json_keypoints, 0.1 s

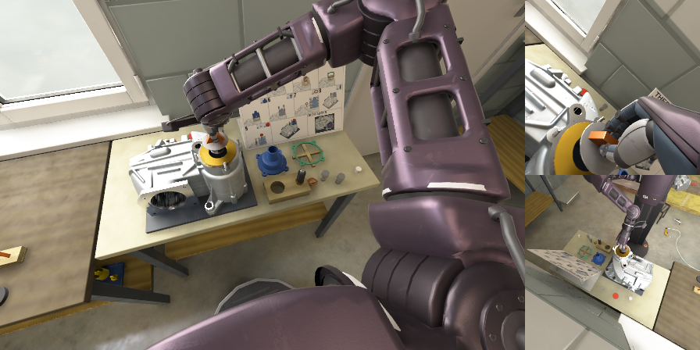R 503 -40 966, 0 0 -100, 100 -8 0, 7, tips 12 29 104, 21 48 105, 5 49 105, -8 34 48, -18 34 44. Base. Head -20 57. Camera 118 -26 1347, 52 -19 -84, -34 -94 0
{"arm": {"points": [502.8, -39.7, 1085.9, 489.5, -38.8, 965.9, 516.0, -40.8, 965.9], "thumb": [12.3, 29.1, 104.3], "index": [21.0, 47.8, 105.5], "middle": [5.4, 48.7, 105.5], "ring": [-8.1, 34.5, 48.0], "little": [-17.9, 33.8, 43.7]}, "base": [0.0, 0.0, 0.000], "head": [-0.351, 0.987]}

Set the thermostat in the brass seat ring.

{"arm": {"points": [502.7, -38.8, 1084.0, 492.9, -39.2, 964.0, 512.8, -40.8, 964.1], "thumb": [15.5, 50.8, 94.9], "index": [18.0, 36.2, 100.7], "middle": [4.6, 37.7, 100.2], "ring": [-8.1, 34.6, 47.7], "little": [-17.6, 33.8, 43.7]}, "base": [0.0, -0.2, 0.000]}
